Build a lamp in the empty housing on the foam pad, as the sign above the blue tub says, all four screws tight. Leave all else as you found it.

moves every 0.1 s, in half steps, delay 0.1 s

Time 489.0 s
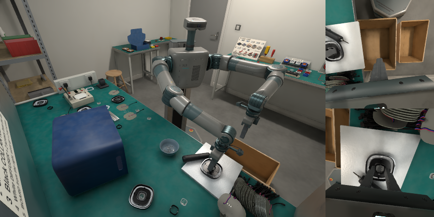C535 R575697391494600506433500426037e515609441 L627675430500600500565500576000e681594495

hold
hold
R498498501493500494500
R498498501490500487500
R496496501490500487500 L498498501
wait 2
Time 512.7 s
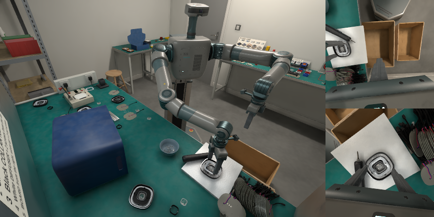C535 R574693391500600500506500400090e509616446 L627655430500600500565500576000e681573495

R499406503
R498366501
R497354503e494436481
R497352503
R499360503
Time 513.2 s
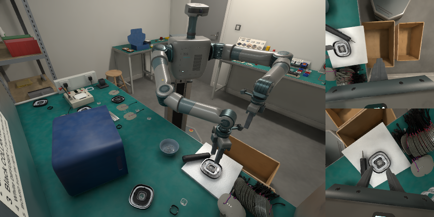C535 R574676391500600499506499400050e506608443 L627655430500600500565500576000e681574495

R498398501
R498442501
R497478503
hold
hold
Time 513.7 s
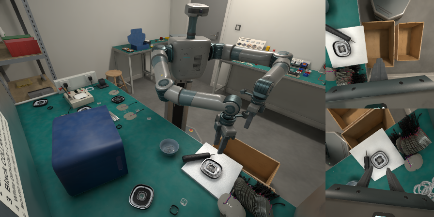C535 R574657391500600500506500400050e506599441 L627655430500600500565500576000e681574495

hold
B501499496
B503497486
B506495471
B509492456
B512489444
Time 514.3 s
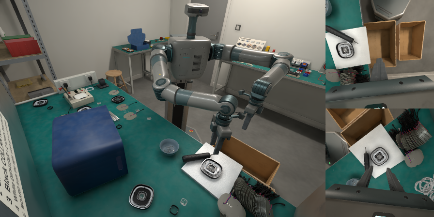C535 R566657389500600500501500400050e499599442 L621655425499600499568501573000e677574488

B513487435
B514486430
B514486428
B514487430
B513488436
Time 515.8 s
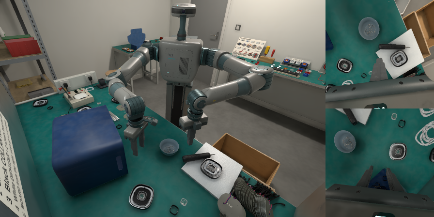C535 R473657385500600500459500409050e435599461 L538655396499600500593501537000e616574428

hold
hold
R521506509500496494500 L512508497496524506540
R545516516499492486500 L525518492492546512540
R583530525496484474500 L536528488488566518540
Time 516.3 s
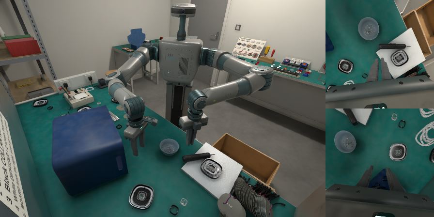C535 R474658386502600500460501408050e435599461 L539655395498600499595502532025e617574429

R615538534496478463500 L540532488485574521540
R637546540495474455500 L542532487485576521540e578538527
R650550546495472450500 L540532488485578521540e574536529
R655552548494472448500 L540530488484578519538
R657552549494472448500 L539532491484578519500
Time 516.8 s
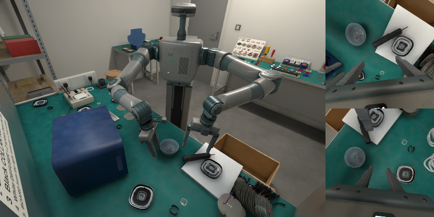C535 R499667392528596499476506403050e435611464 L547662392482598495597517480128e632581434

R657550549494470447500 L541530490485578521500
R657550549494470447500 L541530490485578521500
R656550552494470447500 L542530492485578521500
R654548550494472447500 L542530492483578522500e533542523
R652546551494472447500 L543532494482578520500e525540520
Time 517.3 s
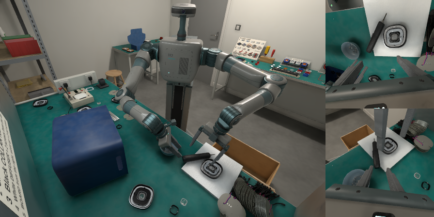C535 R531678401560580505500507400050e443630469 L555669390466594499568525431128e645589440

R645546550495472450500 L543532494482578520500e517536515
R620550542494478459500 L543530494484578519500
R588550532496484469500 L543530496485580521500
R549548519 L543530496485580521500
R522540511 L544530497485578521500
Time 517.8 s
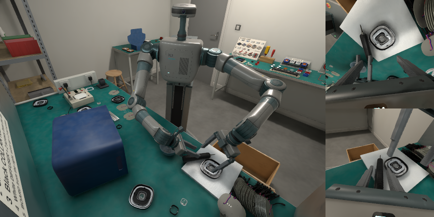C535 R556688409579559515517501402050e459644473 L565676388455588512518522404128e649597444

R507526506 L543530496483578522500
L546530497483578522500
L548532496482578520500e452530478
L548532496484578519500
L544534497485572517500
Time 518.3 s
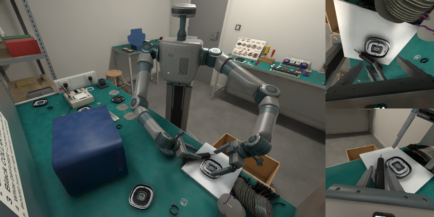C535 R558692410580558515518500402050e463647475 L574682387453584529462510408128e644605442

R497498503 L536538499487562516500
L524540501491540510500
L513536501
L505526502498508501500
hold
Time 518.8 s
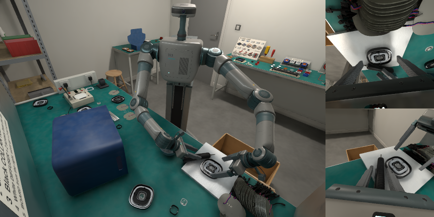C535 R558693410580558515518500402050e463647475 L580690386457582538434500425128e635610439

L499502503
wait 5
L497496503
hold
hold
hold
L499518503
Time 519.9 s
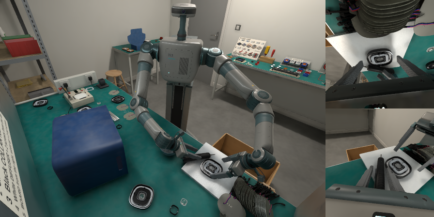C535 R558693410580558515518500402050e463646475 L580691386457582539433500426128e633611438

L501538502
L501548502500498500500
L501540502
L499524503
hold
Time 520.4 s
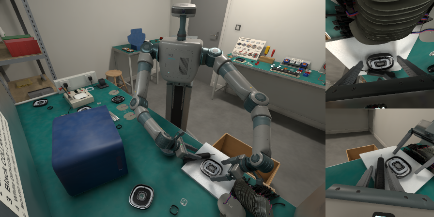C535 R558693410580558515518500402050e463646475 L581698386457582539434500425128e630615438

hold
hold
hold
L500498504499500498460
L500498504499500498460
L500496504498500501460
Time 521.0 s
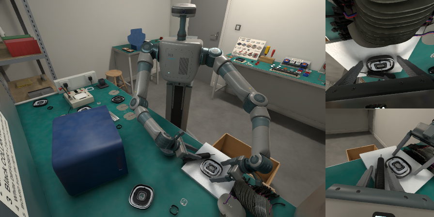C535 R558693410580558515518500402050e463646475 L581700386457582538434500425113e630616438

L499496503498500501490
L499496503500500500490
L497496503500500500490
hold
hold
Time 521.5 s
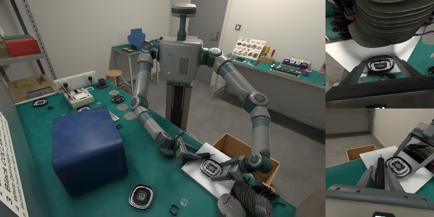C535 R558693410580558515518500402050e463646475 L581700386457582538434500425109e630616438

hold
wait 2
L500498496
R503500501 L503498486
R520512503499496498500 L504496479
R540524503497492499500 L504496479
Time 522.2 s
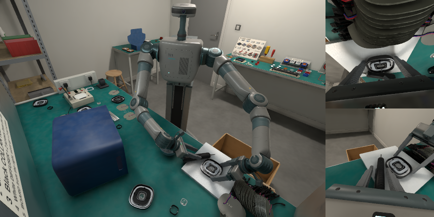C535 R558693410580558515518500402050e463646475 L581700385457582538434500425109e629616438

R550530506497492499500 L501496487
R547530509
R536524509
R525516509
R513508506
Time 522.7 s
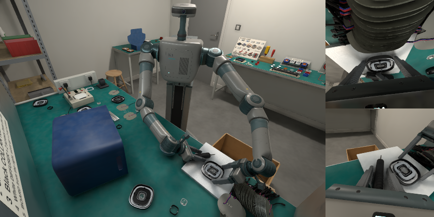C535 R567698411580557518522499402050e473646473 L581700381457582538434500425109e624616436

hold
hold
hold
R499500503500500500460
R499500503500500500460 L500496504
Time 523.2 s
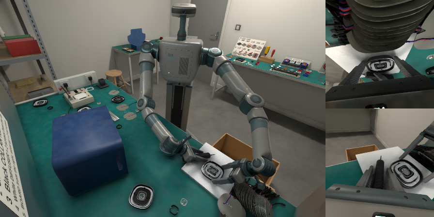C535 R569699411580557517522499402050e474646473 L581700381457582538434500425109e624616436

R499498503500500500460
R497498503500500500490
R497498503500500500490
R497498503500500500490
hold
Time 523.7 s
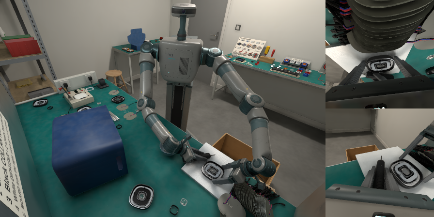C535 R569699411580557517522499402034e475646473 L581700381457582538434500425109e624616436

hold
hold
hold
hold
hold
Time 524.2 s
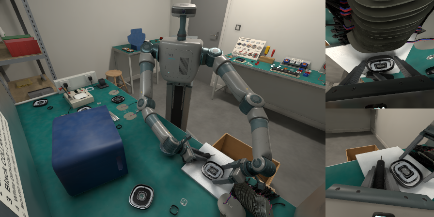C535 R569699411580557517522500402034e475646473 L581700381457582538434500425109e624616436

R502482506
R504462511
R506430521e473502502
R501406534503504501500
R476414557515516505500
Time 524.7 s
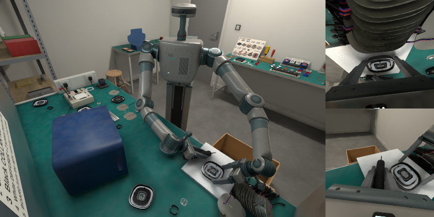C535 R569693412580557517521500402034e472646474 L581700381457582538434500425109e624616436

R448434581529532508500
R422460602542544509500
R405472618549550510500
R396478628554554511500e362544592
R391480632555554513500e369536598
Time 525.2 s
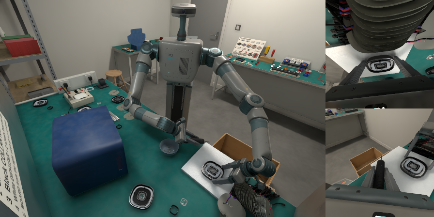C535 R557683430580560510495523403034e449653483 L581700381457582538434500425109e624616436

R389482633555556514500
R386482630555556514500
R380484626555556514500
R372484620555556514500
R363484611555556514500
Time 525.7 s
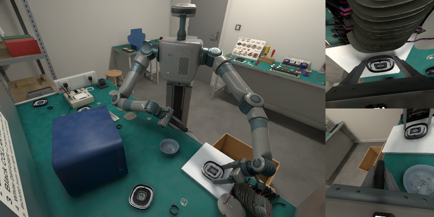C535 R535680456576565502456553427034e423659504 L581700381457582538434500425109e624616436

R359484604555556514500
R353482596555554514500
R350482593553554515500
R346482590553554515500
R347482591553554515500
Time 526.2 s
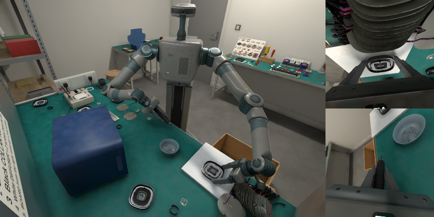C535 R506676476569572499431567473034e399652527 L581700381457582538434500425109e624616436

R346482588553554515500
R344484584553554515500
R341484577553554515500
R338486569551552514500
R334486560549550515500
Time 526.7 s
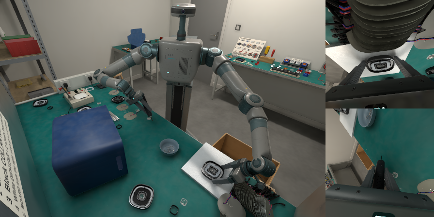C535 R475673493562578502424560526034e378631552 L581699381457582538434500425109e623616436

R331486552546550514500
R330486549546548514500
R329486547546548514500
R330486544546548514500
R331488546546548514500
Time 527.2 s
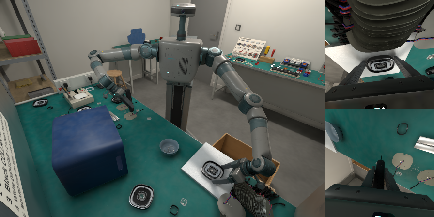C535 R441671503557582508436537567034e368600572 L581699381457582538434500425109e623616436

R333486545545548514500
R334486547545548514500
R352498540540542514500
R380516529532532511500
R421532517522520506500
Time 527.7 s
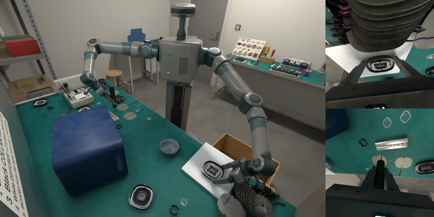C535 R408670511553583515461508592034e368581580 L581699382457582538434500425109e623616436

R455540505
R481532501
R496520500
hold
R503500501
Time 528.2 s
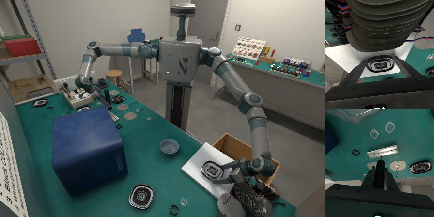C535 R399676512553583518466501594034e368585578 L581699381457582538434500425109e623616436

hold
hold
hold
hold
R504496500
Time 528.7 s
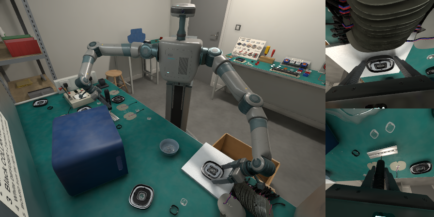C535 R400676512553583518466501594034e368586578 L581699381457582538434500425109e623616436

hold
hold
hold
R503496503
hold
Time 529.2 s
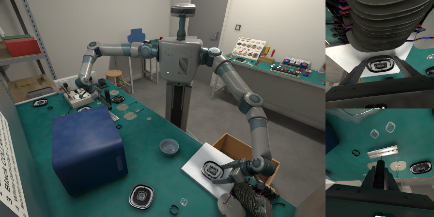C535 R400676512553583518466501594034e368586578 L581699381457582538434500425109e623616436

hold
hold
hold
hold
R499510507
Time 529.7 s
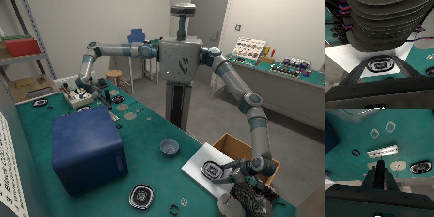C535 R400676512553583518466501594034e368586578 L581699381457582538434500425109e623616436

R497520514
R497528514
R497526510
R499520507
R501514504
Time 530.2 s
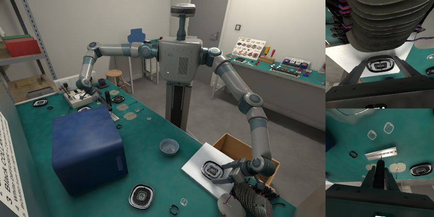C535 R399681514553583518466501594034e368587578 L581699382457582538434500425109e623616436

hold
hold
hold
R501490502
R501476504
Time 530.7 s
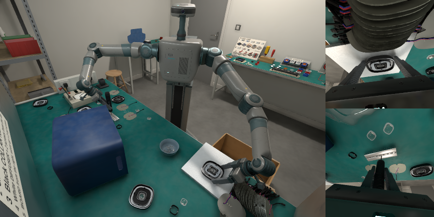C535 R399682514553583518466501594034e368588578 L581699381457582538434500425109e623616436

R505452507
R516428507
R543410500500504500500
R577398487502506499500
R607400472502508499500
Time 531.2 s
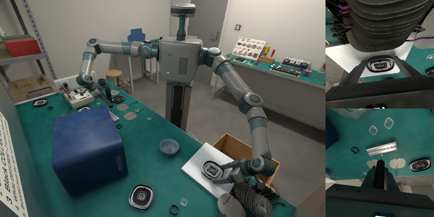C535 R403671514553583517467501594033e368580580 L581699382457582538434500425109e623616436

R628406459502510499500
R639412453499512498500
R642414452499514498500
R643416449499514498500e496604437
R643416449499514498500e501624411
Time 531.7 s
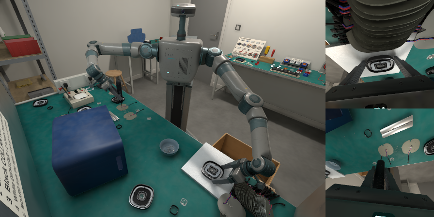C535 R428653505553584514474500597034e368584578 L581699381457582538434500425109e623616436

R645416448499514498500e508628380
R645416448499514498500e517620353
R645416448499512498500
R645418448501512497500
R646424444501512497500
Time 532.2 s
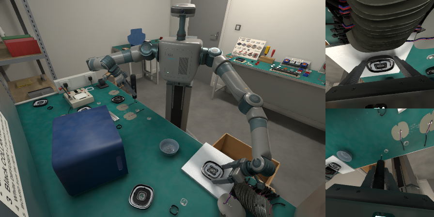C535 R457637494554584509483501599034e369607554 L581699381457582538434500425109e623616436

R646432439499514498500
R647444430499516498500
R647458422499516498500
R646472413499516498500
R638484410499516498500
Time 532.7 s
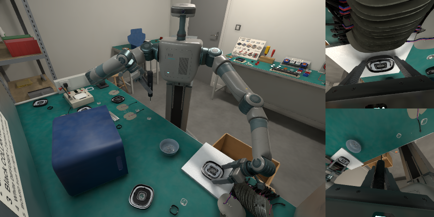C535 R486625480555584504493500600034e383615512 L581699381457582538434500425109e624616436

R614492424499514498500
R587498442499512498500
R565498457e542484449
R553498461499508498500e506430467
R552498462e478366478
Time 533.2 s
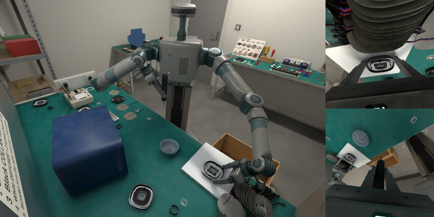C535 R507624466555583500501500600033e401614488 L581700381457582538434500425109e624616436

R550498463499508498500e473322485
R547498462e483304490 Le488504496
R547498462499508496500e504310490
R546498460499508498500e525318488
R546498458497508499500e542338486
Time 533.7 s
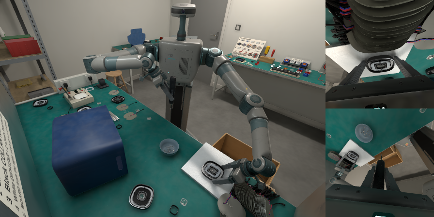C535 R518625459555583498504500600034e399581483 L581700381457582538434500425109e624616436

R559500448497510499500e572342475
R582502431497512499500e613338464
R602512410499516498500e644356451
R611526395497516499500e660398442
R609542385497518499500e656452438
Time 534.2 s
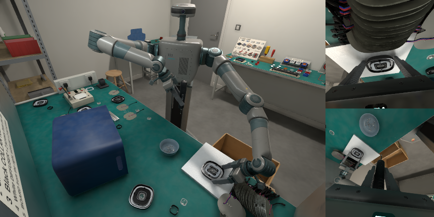C535 R534626446555583494512499599034e416548476 L581700381457582538434500425109e624616436

R601560382497516499500e652490437
R594572380497516499500e653506441
R588580381497516499500e651522446
R587582379497516499500e639550449
R585584380497516497500e622584449
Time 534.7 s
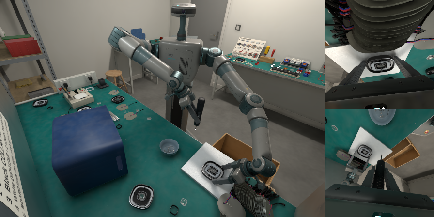C535 R555640422553584488522499598034e448542464 L581700381457582538434500425109e624616436

R586584381497516497500e612610451
R584586382497516497500
R584586382497514499500
R586586381497516499500e620658476
R579582391497514499500
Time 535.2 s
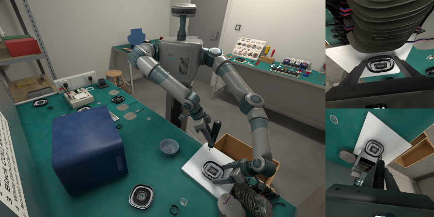C535 R572657398552584483531500595034e472562455 L581700381457582538434500425109e624616436

R564576407497514499500
R542564432
R520552458
R503540480497504499500
hold
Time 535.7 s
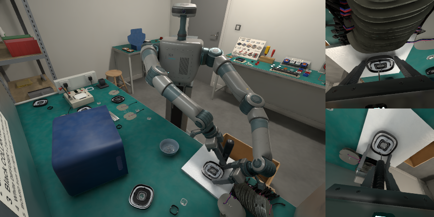C535 R584671382551584479537500593034e492586455 L582700381457582538434500425109e624616436

hold
hold
hold
hold
hold
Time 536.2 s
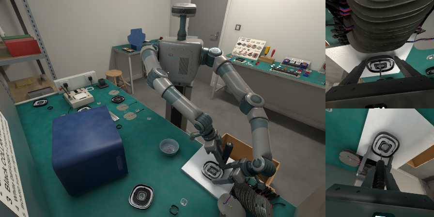C535 R583674381551583478538501592034e493590455 L581700381457582538434500425109e624616436

hold
R493496505
R491496506
hold
hold
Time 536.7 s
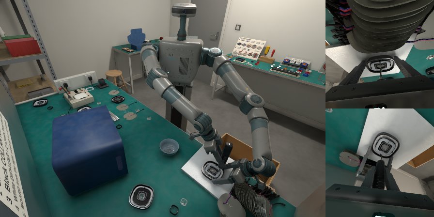C535 R583674381551583478538501592034e493590455 L581700381457582538434500425109e624616436

hold
hold
hold
hold
hold
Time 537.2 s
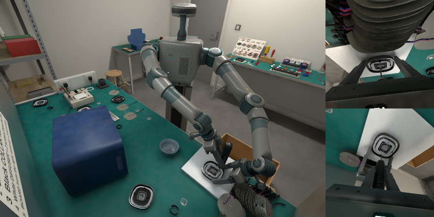C535 R582674381551583478538501592034e492589455 L581700381457582538434500425109e624616436

hold
hold
hold
hold
hold
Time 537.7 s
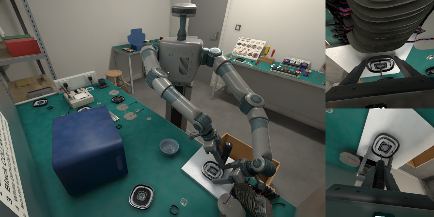C535 R582674381551583478538501592034e492589455 L581700381457582538434500425109e624616436

hold
hold
hold
hold
hold
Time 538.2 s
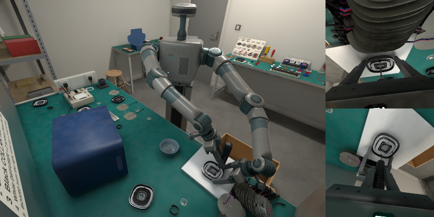C535 R582674381551583478538501592034e492589455 L581700381457582538434500425109e624616436

hold
hold
hold
hold
hold
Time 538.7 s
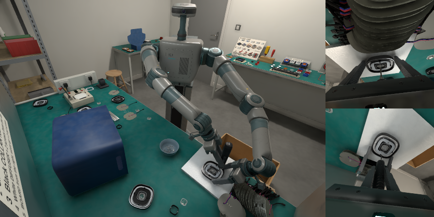C535 R582674381551583478538501592034e492589455 L581700381457582538434500425109e624616436

hold
hold
hold
hold
hold
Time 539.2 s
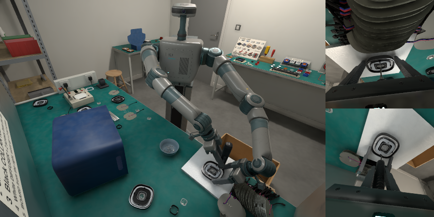C535 R582674381551583478538501592034e492589455 L581700381457582538434500425109e624616436

hold
hold
hold
hold
hold
